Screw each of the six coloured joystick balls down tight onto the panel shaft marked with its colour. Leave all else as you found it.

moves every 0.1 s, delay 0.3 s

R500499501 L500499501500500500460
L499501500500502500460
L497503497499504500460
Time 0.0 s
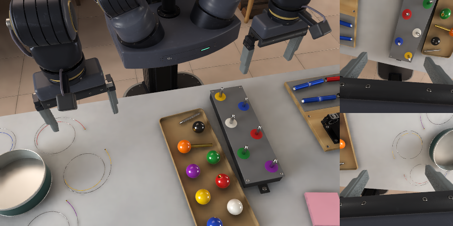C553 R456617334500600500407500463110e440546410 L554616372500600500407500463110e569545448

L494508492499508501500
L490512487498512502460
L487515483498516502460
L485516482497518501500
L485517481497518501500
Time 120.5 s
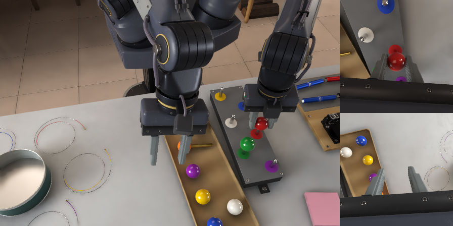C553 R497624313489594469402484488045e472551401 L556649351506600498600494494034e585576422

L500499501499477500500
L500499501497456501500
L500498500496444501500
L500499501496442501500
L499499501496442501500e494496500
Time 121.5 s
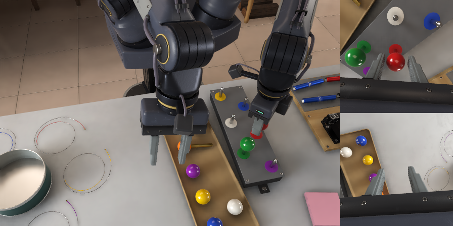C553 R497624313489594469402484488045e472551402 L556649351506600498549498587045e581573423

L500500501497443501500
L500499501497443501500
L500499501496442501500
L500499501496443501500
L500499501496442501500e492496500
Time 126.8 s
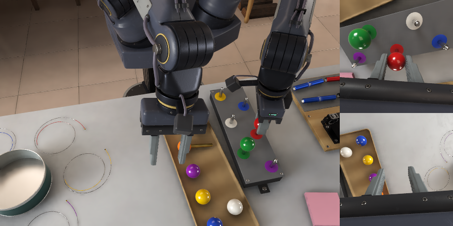C553 R497624313489594469402484488045e472550402 L555649350506600498521501598034e579570423

L501501502505554498500
L501501502505555498500
L501501502504555498500
L501500502503550498511e507511497
L501500501502533498500
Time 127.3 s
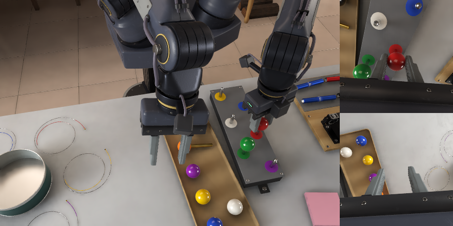C553 R497624313489594469402484488045e472550401 L556649351505600498589496546034e583574423

hold
hold
L500500501
hold
L499499501500496500500
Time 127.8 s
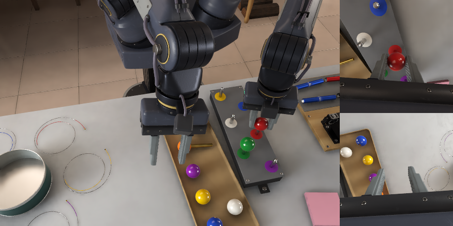C553 R497624313489594469402484488045e472551401 L556649351506600498598494479034e586578422

L500499501499477500500
L500499501497456501500
L500499501496446501500
L500499502496443501500
L500499501496441501500
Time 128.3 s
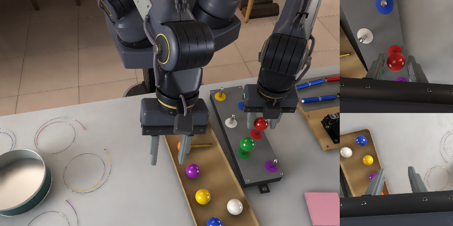C553 R497624313489594469402484488045e472551401 L556649351507600499600493493045e585577422

L499499501497443501500
L500499501497442501500
L500499501496443501500
L500499501496443500500e493495500
L500499501497443501500
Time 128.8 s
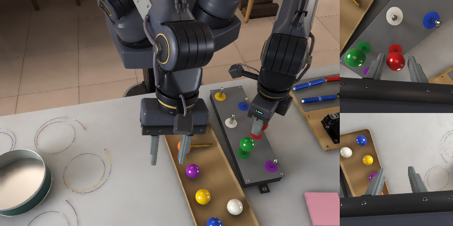C553 R497624313489594469402484488045e472551401 L556649351506600499559497581045e581573423

L500500501497441501500
L500500501496442501500
L499499501496443501500
L501499501496442501500
L501499501497443501500
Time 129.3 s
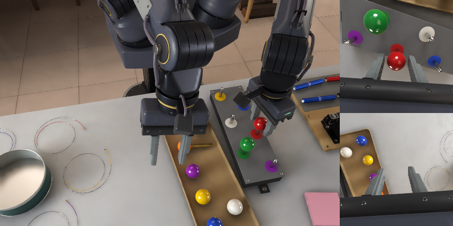C553 R497624313489594469402484488045e472550401 L556649351506600499452504587045e576569423

L500499501497442501500
L500499501496442501500
L500499501496443500500
L500499501497442501500e490498500
L499499501497443501500
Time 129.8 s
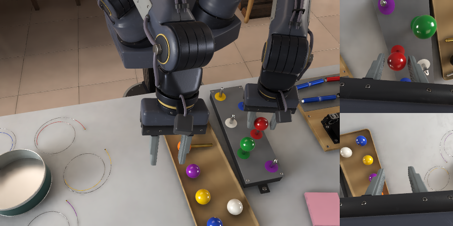C553 R497624313489594469402484488045e472550401 L556649351506600499401506512045e570566424

L500500501496443501500
L500499501496442501500
L500499502496443501500
L500499501496443501500
L500500501496442501500
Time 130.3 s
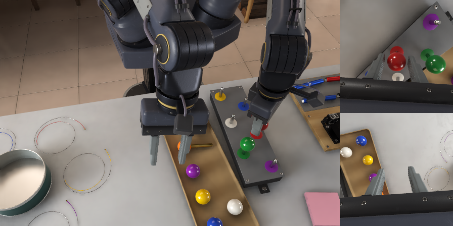C553 R497624313489594469402484488045e472550401 L556649351506600498447502415045e564563425

L500499501496443501500
L500499501497442501500
L501499501497447501460
L501499501498464500460
L500499502499484500460
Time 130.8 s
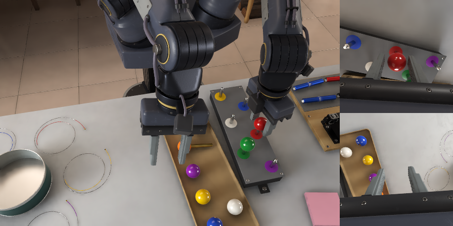C553 R497624313489594469402484488045e472550401 L556649351506600498546495411045e556561425

L500499501499496500500
L500500501499499500463
hold
hold
hold
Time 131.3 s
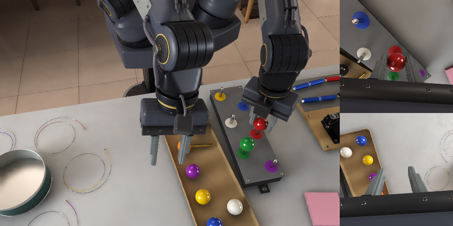C553 R497624313489594469402484488045e472550401 L556649351506600498580494440034e552561425

hold
L500500501501523500500e510502499
L500500501503546499500
L500500501504558499500
L500500501504558499500
L499500502504559500500
L499500502505558500500
L499500502506558499500
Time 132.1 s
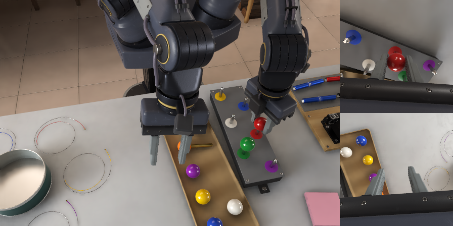C553 R497624313489594469402484488045e472551401 L556649351507600498540495408034e556562425

L499500503506557498500
L499500503505557498500
L500500503505558499500
L500500503505557498500
L500500503505558498500e514510495
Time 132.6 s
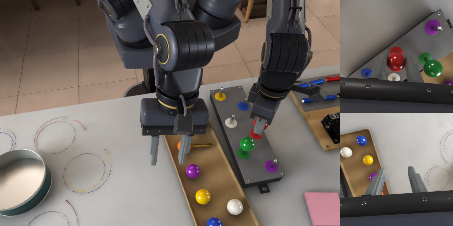C553 R497624313489594469402484488045e472551401 L556649350506600497441501419034e564563425

L500500503505558497500
L500500503505557497500
L500500503504558498500
L501500503504557498500
L501500503504558498500
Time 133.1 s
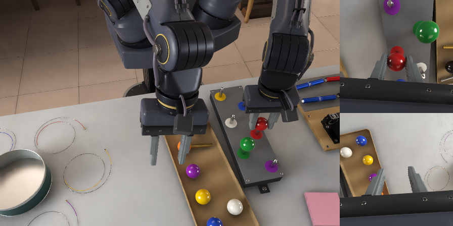C553 R497624313489594469402484488045e472550402 L556649350505600498401505510034e571566424

L501500503504557498500
L501500503504557499500
L501500503505557499500
L501500502505558499500
L501500502505558498500e510513495
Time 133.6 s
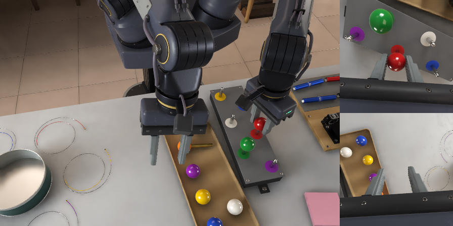C553 R497624313489594469402484488045e472550402 L555649350506600498450505586034e576569424

L501500502505558498500
L501500502505557498500
L501500502505557498500
L501501502505558498500
L501501501505559498500
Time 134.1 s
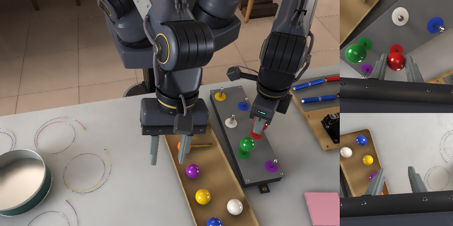C553 R497624313489594469402484488045e472551401 L555649351506600497557499582034e581573423

L501501501504555498511
L501501501502535498500
hold
hold
L499499501500496500500
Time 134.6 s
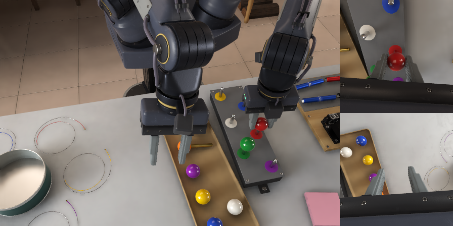C553 R497624313489594469402484488045e472551401 L556649351505600498600495495034e585577422

L499498501499478500500
L500499501497459500500e496497500
L500499501496447501500
L500499501496445501500
L500498501496445501500
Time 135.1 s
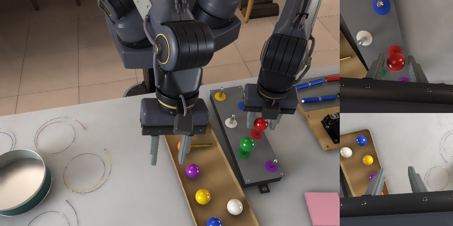C553 R497624313489594469402484488045e472551401 L556649351506600499599494487045e584577422

L500499501497446501500
L500500501497445501500
L500499501497445501500
L500499501496446501500e494496500
L500499501496446501500
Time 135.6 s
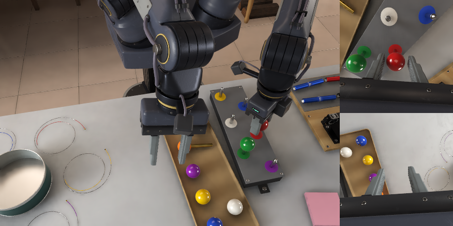C553 R497624313489594469402484488045e472551401 L556649351506600499562497578045e581573423

L499499501497446501500
L500499501497445501500
L500499501497445501500
L500499502497446501500
L500499501497445500500
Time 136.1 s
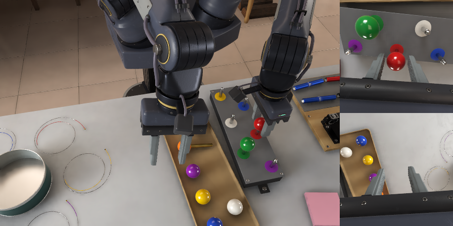C553 R497624313489594469402484488045e472551401 L556649351506600499470503595045e577570423

L500499501497446500500
L499499501496446501500
L500499501496445501500e493497500
L500499501497447501500
L500500501497445501500
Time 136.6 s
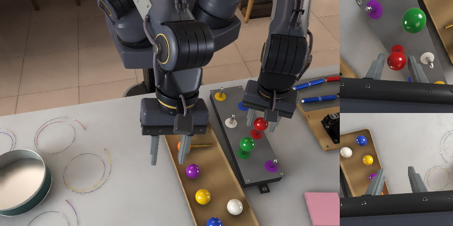C553 R497624313489594469402484488045e472551401 L556649351506600499404506528045e571566424

L500500501496446501500
L501499501496446501500
L500499501497447501500
L500499501497446501500
L500500501496446500500
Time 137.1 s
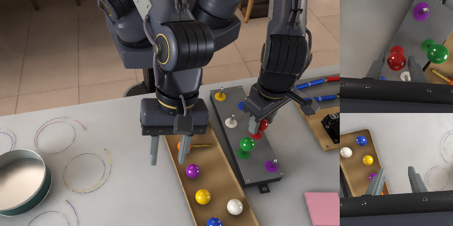C553 R497624313489594469402484488045e472551401 L556649351506600499418504442045e566564425

L500499501496446500500
L500499502497446501500
L501499501497449501460
L500499501497466501460
L500499501498485500460
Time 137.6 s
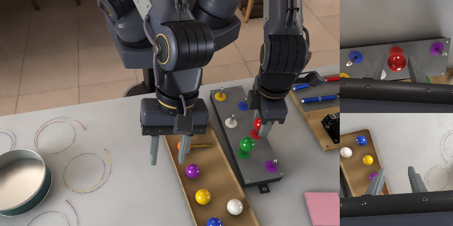C553 R497624313489594469402484488045e472551401 L556649351507600498511497401045e558562425

hold
L500499501500499500462
hold
hold
hold
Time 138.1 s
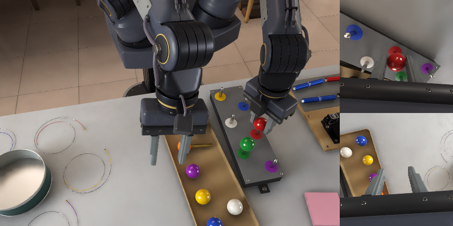C553 R497624313489594469402484488045e472551401 L556649351506600498558494419034e554561425

hold
L500499501502523500500
L500499501503546499500
L500500502504557499500
L500500502504557499500
L499500502505557500500e519507497
L499500502506556499500
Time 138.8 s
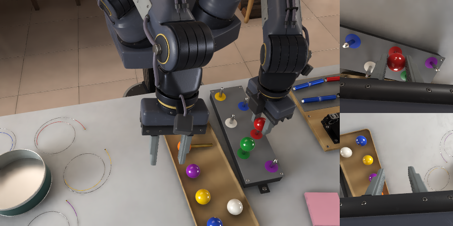C553 R497624313489594469402484488045e472551401 L556649351507600498531496405034e556562425

L499500502506557499500
L500500503505557499500
L500500503505558498500
L500500503505557498500
L500500503505557498500
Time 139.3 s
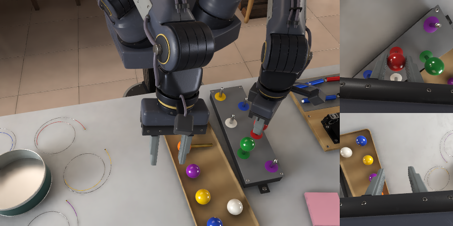C553 R497624313489594469402484488045e472551401 L556649350506600497435502424034e565563425

L500500503504557498500
L500500503504556498500
L501500503504557498500
L501500503504557498500
L501500503504557498500
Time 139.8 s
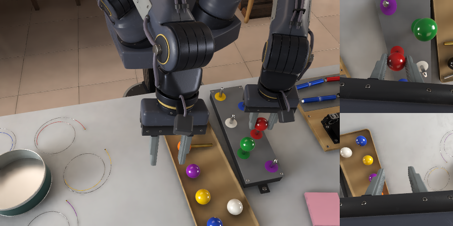C553 R497624313489594469402484488045e472551402 L556649350505600498402505517034e571566424

L501500503504556498500e512511496
L501500503504556499500
L501500502505557499500
L501500502505558499500
L501500502505556499500
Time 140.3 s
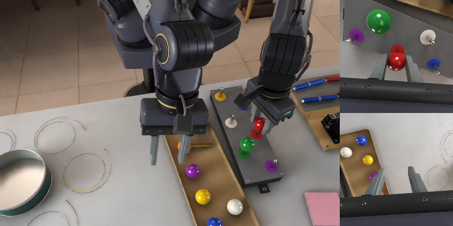C553 R497624313489594469402484488045e472551402 L555649350507600498464505593034e576569424

L501501502505556499500
L501501502505557498500
L501501502504557498500
L501501502504558498500
L501500502504555498500
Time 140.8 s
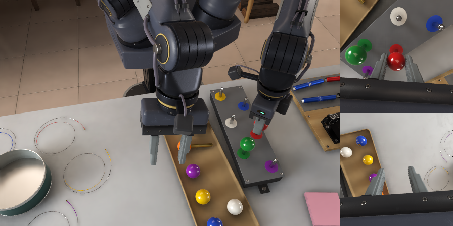C553 R497624313489594469402484488045e472551401 L555649351505600498560499580034e582573423

L501500502503537499500
L500500501501515500500
hold
hold
L500500501500501500511
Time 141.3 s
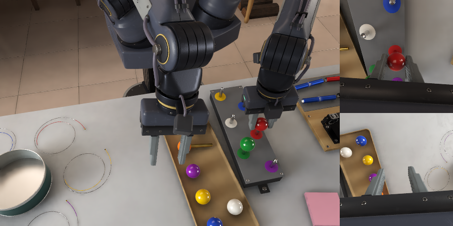C553 R497624313489594469402484488045e472551401 L556649351506600499600494503034e584576422

hold
hold
hold
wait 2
L500499501
hold
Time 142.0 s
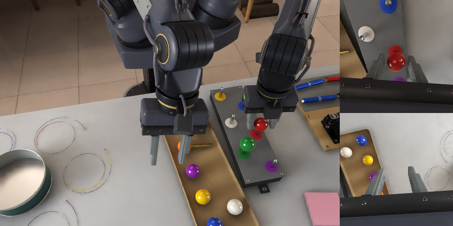C553 R497624313489594469402484488045e472551401 L556649351506600499600494500045e584577422

hold
R504503500498502500500 L500495501500497500500
R510507497497505500500 L499489501499495500500
R518514493496509499500 L499480502499491500500e499495502
R524520490495513499500 L500474503499488500500
R529524488494515498500 L507473504499485500500
R531525487493516498500 L515477507499485500500
R533526487493516498500 L525484512499486500500
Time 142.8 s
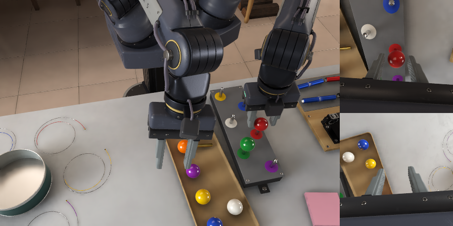C553 R500626312487594467402484493045e476553400 L555646351506600498600494504045e584575423

R532525488492516498500 L530492514499489500500
R531525488492515497500 L527497512500492500500
R528522489492513497500 L518499509500491501500
R520517491494510498500 L508499505499474501500
R512510495496507498500 L502499502497459500500
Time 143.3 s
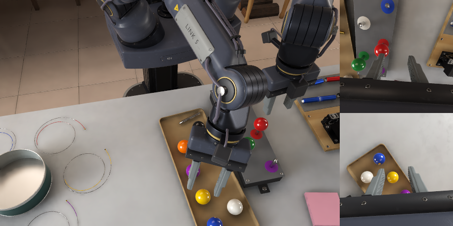C553 R517641304479590461404489525045e494566394 L565635355507600498595494531045e588569429

R505504498 L499499501498468500500
R501501500 L499499501499486500500
hold
hold
hold
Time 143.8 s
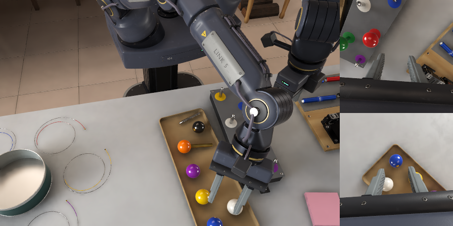C553 R526649300475587457409495542045e503578392 L569635357506600498573496569045e589566432

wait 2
R499498500
hold
R499499501
hold
L499499501
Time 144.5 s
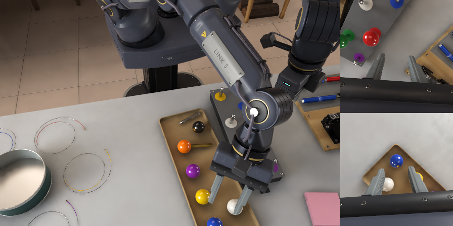C553 R526649300476587457409495541045e503578392 L570635357506600498571497570045e589566432

R498502499
R497506496
R494513491
R493520488
R491523487
R493522489
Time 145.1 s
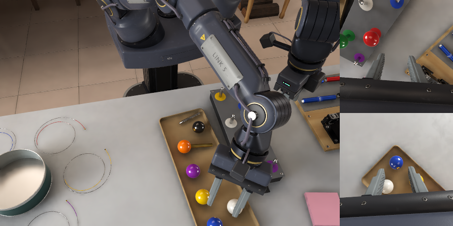C553 R526650299476587457409495541045e503579391 L569635357506600498571497570045e589566432

R494516492
R497509496
R499504499
hold
hold
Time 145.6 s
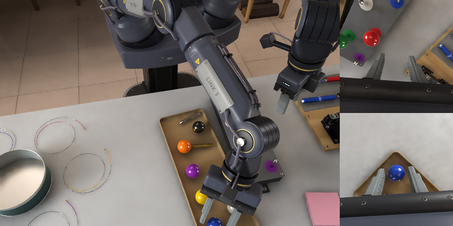C553 R522661292475587457409495541045e502588386 L569635357506600498571497570045e589566432

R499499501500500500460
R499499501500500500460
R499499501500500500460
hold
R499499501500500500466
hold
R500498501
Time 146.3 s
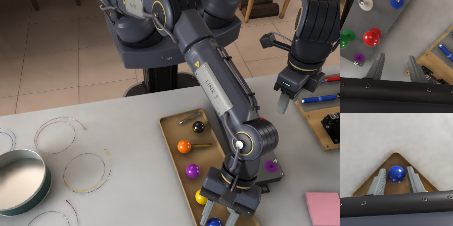C553 R522662292476587457409495541034e502589385 L569635357506600498571497570045e589566432

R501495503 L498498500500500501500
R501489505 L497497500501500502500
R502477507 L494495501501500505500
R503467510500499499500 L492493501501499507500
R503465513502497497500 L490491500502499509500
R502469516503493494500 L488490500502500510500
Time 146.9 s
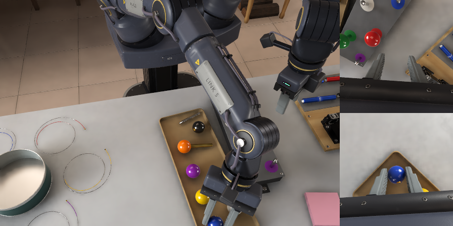C553 R522661293476587457409495541034e502588386 L569635357505600499571497570045e589566432

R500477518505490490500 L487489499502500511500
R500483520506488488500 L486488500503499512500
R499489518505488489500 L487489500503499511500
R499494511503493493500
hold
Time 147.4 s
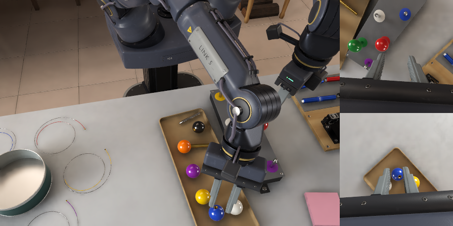C553 R524645299487590458405501533016e496572391 L564631356489599502570506571045e590568431

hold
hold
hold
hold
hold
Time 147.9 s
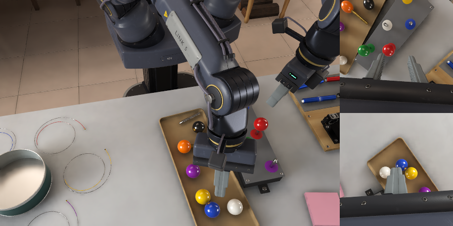C553 R524642304501593462403510522000e488564393 L561628356479598505569511572045e590570430

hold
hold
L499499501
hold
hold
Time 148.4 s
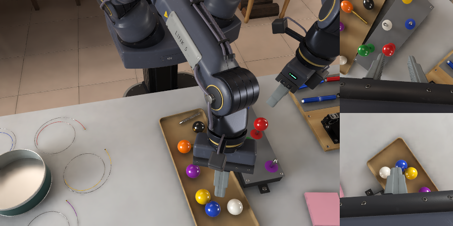C553 R524642304501593462403510523000e488564393 L561628356479598505569511572045e590570430

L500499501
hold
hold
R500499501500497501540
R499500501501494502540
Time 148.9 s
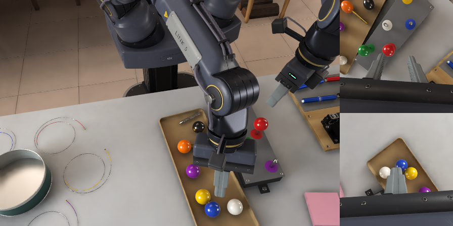C553 R524642304501593462403510523000e488564392 L560628356479598505569511572045e590570430

R498501501503490503540
R498502501504487504540
R498502500505484504527
R498502500505483504500
R498503500505482504500
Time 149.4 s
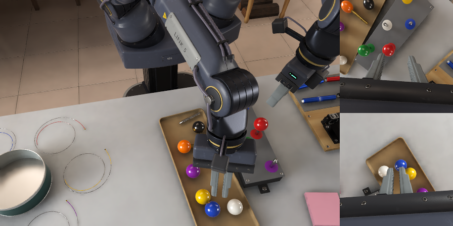C553 R524642304502593464401507515017e487565391 L561628356479598505569511572045e590570430

R498503501505482504500
R498502501504482504500
R498502501504482503500
R498502501504482503500
R498502500505482503500
